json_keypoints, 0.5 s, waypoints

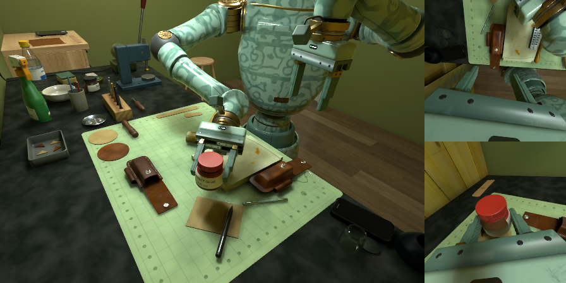R 711 -198 90, 94 -10 -33, -11 -99 0, 60. L 573 -8 225, 0 -1 -100, -81 -59 0, 72. Camera 1078 -140 421, -82 -13 -56, -17 98 3
{"right": {"points": [598.2, -186.1, 130.0, 714.9, -158.7, 89.8, 706.4, -237.8, 89.9]}, "left": {"points": [572.6, -7.7, 344.8, 535.8, -35.6, 224.8, 610.4, 18.8, 224.8]}}

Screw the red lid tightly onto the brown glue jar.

{"right": {"points": [683.0, -231.0, 115.9, 799.7, -249.7, 75.2, 768.8, -312.2, 75.2]}, "left": {"points": [573.5, -7.1, 344.2, 536.5, -34.8, 224.3, 611.1, 19.6, 224.2]}}
